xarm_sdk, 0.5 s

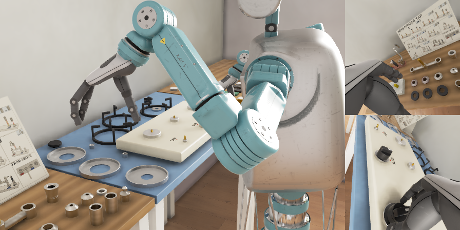R 283 -439 74, 0 0 -100, 85 53 0, 30, tips 15 15 125, 15 78 126, 7 43 71. L 389 488 341, 0 0 -100, -97 -25 0, 96, tips 15 12 123, 21 -106 124, 4 -106 125. Base. Camera 42 1247 628, 25 -91 -33, -97 -26 -2
right.set_servo_cartesian([283.2, -439.4, 74.5, 180.0, 0.0, 121.7])
right.set_gripper_position(268)
right.move_thumb(15.0, 15.1, 124.5)
right.move_index(14.7, 78.2, 125.7)
right.move_middle(6.5, 42.7, 70.9)
left.set_servo_cartesian([389.0, 487.9, 341.5, -180.0, -0.1, -75.6])
left.set_gripper_position(850)
left.move_thumb(15.1, 12.0, 123.1)
left.move_index(21.2, -105.7, 124.2)
left.move_middle(4.1, -106.2, 125.3)
base.move(0.0, 0.0, 0.0)

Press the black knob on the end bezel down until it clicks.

right.set_servo_cartesian([282.9, -439.2, 80.8, 180.0, 0.0, 121.7])
right.set_gripper_position(269)
right.move_thumb(15.0, 15.5, 124.6)
right.move_index(14.8, 78.9, 125.7)
right.move_middle(6.5, 43.7, 73.9)
left.set_servo_cartesian([388.9, 487.8, 341.7, -180.0, -0.1, -75.6])
base.move(0.0, -0.2, 0.0)
